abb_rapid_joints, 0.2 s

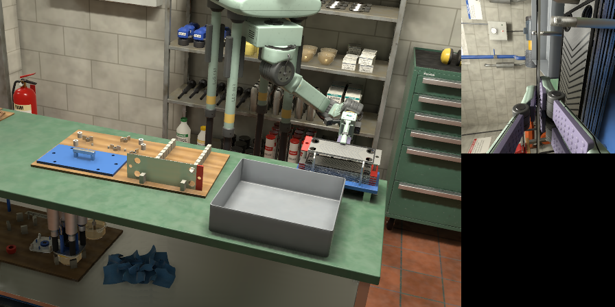R joints -98 55 87 132 97 37 107, 717 21 145, 76 -62 -19, -15 11 -98, 3. Torso joints 603. Base. Camera 2142 -1042 870, -83 37 -42, 38 92 7
MoveAbsJ [-98.4,55.3,87.4,132.2,96.6,36.8,107.4], vmax, fine, tool0;
g_MoveTo 3.2;
Set_torso [603.5];
Set_base [0.0,0.0,0.0];

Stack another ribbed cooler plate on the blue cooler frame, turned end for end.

MoveAbsJ [-98.9,54.5,88.6,132.1,96.8,36.2,108.9], vmax, fine, tool0;
g_MoveTo 0.1;
Set_base [0.0,0.1,0.0];
